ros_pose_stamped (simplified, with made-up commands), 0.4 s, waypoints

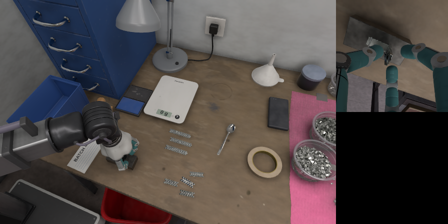R 476 399 56, -1 9 -100, 100 -5 -2, 28, tips 0 -22 147, 19 11 147, -19 11 147. Camera 756 179 727, -26 52 -81, 93 37 -6
pose: {position: {x: 0.4758, y: 0.3988, z: 0.0560}, orientation: {x: -0.724, y: -0.688, z: -0.027, w: 0.037}}
gripper: {position: 0.0281}
thumb: {thumb_x: 0.0000, thumb_y: -0.0220, thumb_z: 0.1465}
index: {index_x: 0.0190, index_y: 0.0112, index_z: 0.1468}
middle: {middle_x: -0.0192, middle_y: 0.0110, middle_z: 0.1466}

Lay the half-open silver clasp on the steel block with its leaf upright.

pose: {position: {x: 0.4760, y: 0.3983, z: 0.1000}, orientation: {x: -0.724, y: -0.688, z: -0.027, w: 0.036}}
gripper: {position: 0.0283}
thumb: {thumb_x: 0.0000, thumb_y: -0.0227, thumb_z: 0.1467}
index: {index_x: 0.0191, index_y: 0.0114, index_z: 0.1467}
middle: {middle_x: -0.0192, middle_y: 0.0112, middle_z: 0.1466}
